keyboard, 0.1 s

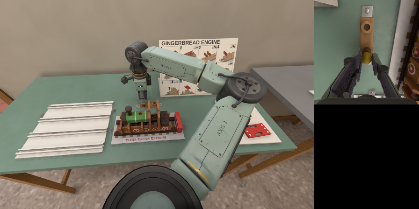R -74 451 446, 0 100 0, 8 0 -100, 21. Base. Head -5 48. Camera 499, 0 74 67, 100 0 0

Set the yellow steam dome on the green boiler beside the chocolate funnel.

> x1
